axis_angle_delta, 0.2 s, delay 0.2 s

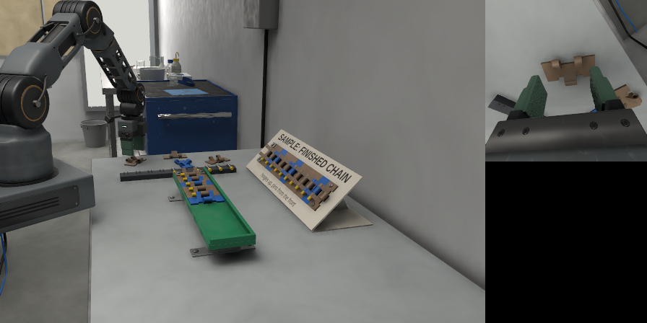R 515 248 48, -1 0 -100, 89 45 -1, 62. Base. Camera -303 -1018 459, 70 65 -29, 69 -73 2

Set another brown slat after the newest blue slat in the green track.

position: 0.1 0.3 -0.5; rotation: 0.61 -0.57 -0.55 0.4
base: 0.0 0.0 0.0
